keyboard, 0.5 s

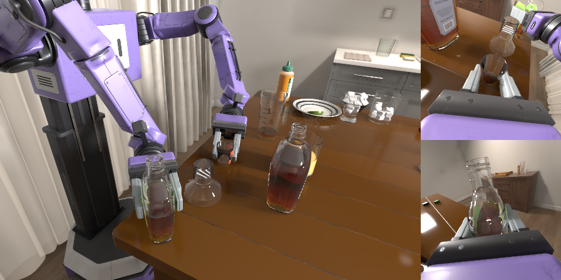R -79 325 327, 30 7 -95, -95 0 -30, 58. L 53 369 567, -16 46 -87, -98 0 18, 43. Camera 1308, 2 50 87, 100 -4 0

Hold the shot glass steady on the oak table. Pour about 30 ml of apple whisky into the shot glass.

R> a5 r39 w78 k1 q8 j16 x10 L> x6
